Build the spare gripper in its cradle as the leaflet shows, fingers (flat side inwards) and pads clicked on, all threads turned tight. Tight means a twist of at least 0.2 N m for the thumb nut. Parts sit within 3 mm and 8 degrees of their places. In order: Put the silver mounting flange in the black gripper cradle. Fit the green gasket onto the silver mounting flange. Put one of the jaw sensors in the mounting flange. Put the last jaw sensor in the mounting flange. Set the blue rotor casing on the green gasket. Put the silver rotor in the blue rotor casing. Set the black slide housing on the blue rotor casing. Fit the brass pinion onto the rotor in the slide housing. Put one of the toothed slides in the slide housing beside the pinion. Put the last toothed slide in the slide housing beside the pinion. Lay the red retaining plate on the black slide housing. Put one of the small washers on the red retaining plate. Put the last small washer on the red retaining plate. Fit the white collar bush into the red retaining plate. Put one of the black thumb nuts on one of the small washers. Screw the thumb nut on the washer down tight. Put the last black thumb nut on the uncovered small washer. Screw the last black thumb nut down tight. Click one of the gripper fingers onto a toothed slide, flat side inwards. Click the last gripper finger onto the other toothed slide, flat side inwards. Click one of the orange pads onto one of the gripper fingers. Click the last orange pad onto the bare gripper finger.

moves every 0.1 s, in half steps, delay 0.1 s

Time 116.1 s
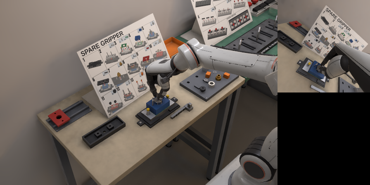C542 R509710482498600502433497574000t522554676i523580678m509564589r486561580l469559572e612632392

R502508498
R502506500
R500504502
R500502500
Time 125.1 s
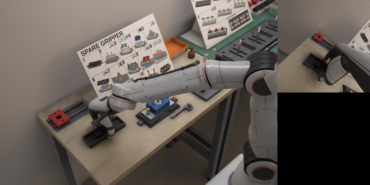C542 R455729455499600501436499577033t521528676i522603678m509562603r486557592l470556583e576630412

Ri502480496m500500495r500500496l501501496
Rm500500495r499500496
Rr499500496l501501497
Rm500500496r500501496l500501497
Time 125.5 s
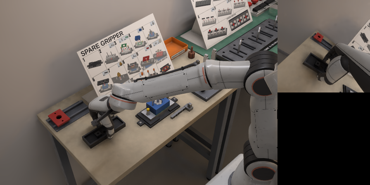C542 R455729455499600501436499577031t521529677i522602678m509561597r486557587l470557578e576630412

Rm501500496r500501496l500501497
R502492500
R502484500m500501496r500501496l500501497
R502472500
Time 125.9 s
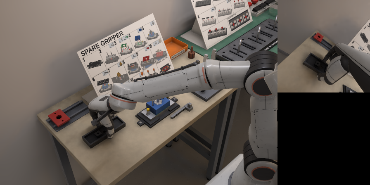C542 R455728455499600501436499577031t521529677i522602678m510561593r486557583l470558575e576630412

R502462500
R502454502t502520496m500502498r499502499l500501499
R502452500498502500500
R502456500
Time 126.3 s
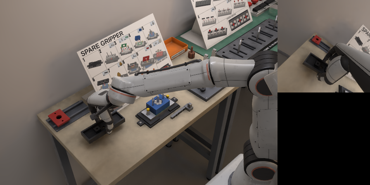C542 R455720455499600501436499577032t521529677i522602678m509563589r486559580l469559573e578630412

R502464500500500500500r500502499
R504478501
hold
hold
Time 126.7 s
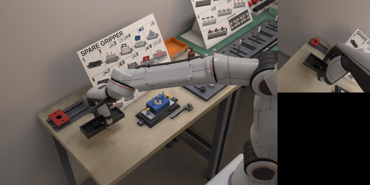C542 R455715455499600500436499577033t522529677i522602678m509564589r486561579l469560572e580630412

hold
R512490500
R526480501
R540470504500498500500
R552464506
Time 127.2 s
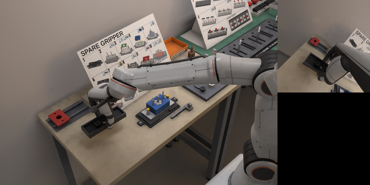C542 R458713455499600500436499577033t522529677i522602678m509564589r486561579l469560572e582629411

R565458511500498500500
R576450517
R580450526498498500500
R583456535
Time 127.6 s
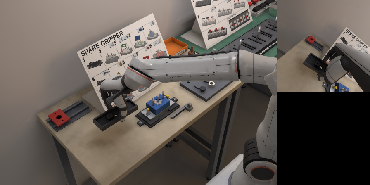C542 R469706457499600500435499576033t522529677i522602678m509564589r486561579l469560572e596629408

R581460543498498498500
R580462549
R577466554500498498500
R574470558
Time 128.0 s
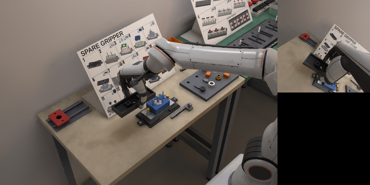C542 R489697466498600499434499575033t522529677i522602678m509564589r486561579l469560572e609630402

R572472557
R569478554
R558500546500500498500
R544522535
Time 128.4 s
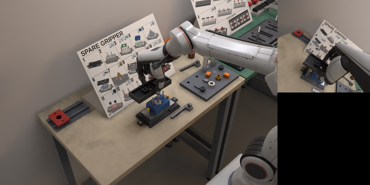C542 R502692476498600499433499574033t522529677i522602678m509564589r486561579l469560572e612632394

R523534519500500498500
R511536508
R504528501
R502518500
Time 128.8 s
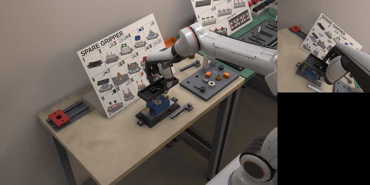C542 R510698482498600499433500574033t522529677i522602678m509564589r486561579l469560572e612632391

R500506500
hold
hold
hold
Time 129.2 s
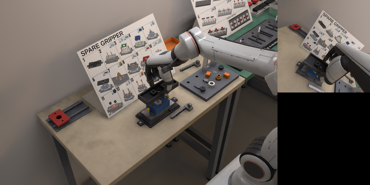C542 R510701482499600499433500574033t522529677i522602678m509564589r486561579l469560572e612632392

hold
R500502500
R500506500
R498508500
R500504500
